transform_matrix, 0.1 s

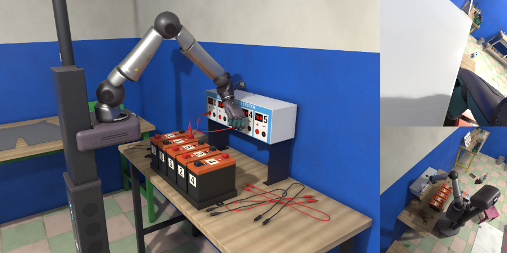R 551 -199 1046, 7 18 -98, -4 -98 -18, 0, tips 17 36 106, 19 56 109, 7 45 63, -10 43 56, -22 42 51. Base. Camera -305 -1214 1502, 49 81 -32, 85 -52 -2
matrix: 0.997 -0.035 0.070 0.551 -0.047 -0.983 0.176 -0.199 0.063 -0.179 -0.982 1.046; gripper: 0.000; thumb: 0.017 0.036 0.106; index: 0.019 0.056 0.109; middle: 0.007 0.045 0.063; ring: -0.010 0.043 0.056; little: -0.022 0.042 0.051
base: 0.000 0.000 0.000

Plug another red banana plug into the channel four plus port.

matrix: 0.997 -0.032 0.073 0.549 -0.045 -0.983 0.176 -0.199 0.066 -0.179 -0.982 1.047; thumb: 0.021 0.062 0.088; index: 0.024 0.031 0.089; ring: -0.010 0.044 0.055; little: -0.021 0.041 0.052
